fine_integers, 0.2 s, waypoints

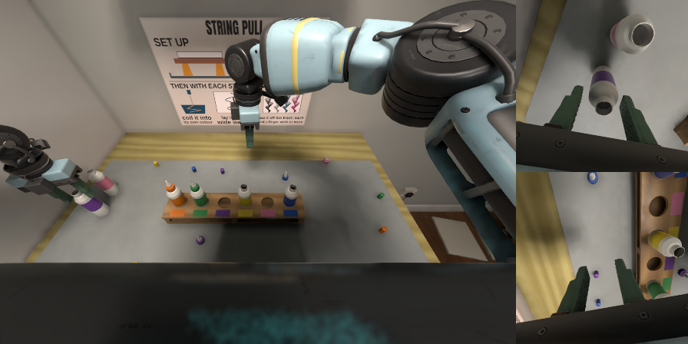R 539 27 1067, -1 1 -100, -99 -11 1, 35. L 396 525 975, 1 -1 -100, 27 -96 1, 50. Base. Head 0 50. Camera 128 0 1407, 64 0 -77, 0 -100 0
53945,2675,106706,-23369,20992,262,3516,39561,52493,97510,31037,4310,73,5017,0,0,0,8,8791

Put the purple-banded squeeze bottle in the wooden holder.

53940,2662,106722,-23367,20999,252,3516,39560,52487,95610,31079,4301,108,5017,-6,5,0,0,8788
